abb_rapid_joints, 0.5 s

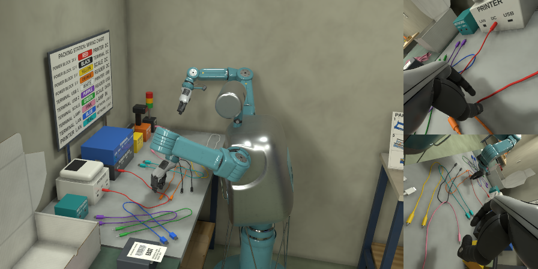R joints 10 122 14 101 -24 68 94, 482 -332 199, 26 0 -97, 0 100 0, 12, tips 17 28 106, 17 66 108, 6 44 74. L joints 135 25 -117 129 86 -98 165, 458 172 28, 8 -3 -100, -43 -90 0, 10, tips 15 -29 124, 15 -64 126, 7 -44 74. Torso joints 144. Base. Camera 3 1690 974, 16 -90 -40, -98 -19 4
T_ROB_R: MoveAbsJ [9.9,122.0,14.1,100.9,-23.9,67.6,94.5], vmax, fine, tool0;
T_ROB_R: g_MoveTo 11.8;
T_ROB_R: Set_thumb [17.2,28.1,106.3];
T_ROB_R: Set_index [17.3,66.3,107.9];
T_ROB_R: Set_middle [6.3,43.6,73.8];
T_ROB_L: MoveAbsJ [135.0,24.6,-117.4,129.3,86.3,-97.5,164.8], vmax, fine, tool0;
T_ROB_L: g_MoveTo 10.0;
T_ROB_L: Set_thumb [15.1,-29.2,124.1];
T_ROB_L: Set_index [15.4,-64.4,125.8];
T_ROB_L: Set_middle [6.6,-43.9,74.4];
Set_torso [143.6];
Set_base [0.0,0.0,0.0];

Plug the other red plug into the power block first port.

T_ROB_R: MoveAbsJ [9.8,122.0,14.1,101.0,-24.0,67.5,94.4], vmax, fine, tool0;
T_ROB_R: g_MoveTo 12.2;
T_ROB_R: Set_thumb [17.0,28.1,106.3];
T_ROB_R: Set_index [17.5,66.6,108.2];
T_ROB_R: Set_middle [6.3,43.6,74.0];
T_ROB_L: MoveAbsJ [133.8,23.5,-119.6,129.2,84.6,-95.9,166.3], vmax, fine, tool0;
T_ROB_L: g_MoveTo 10.7;
T_ROB_L: Set_thumb [15.0,-28.9,124.7];
T_ROB_L: Set_middle [6.5,-43.8,74.5];
Set_torso [144.4];
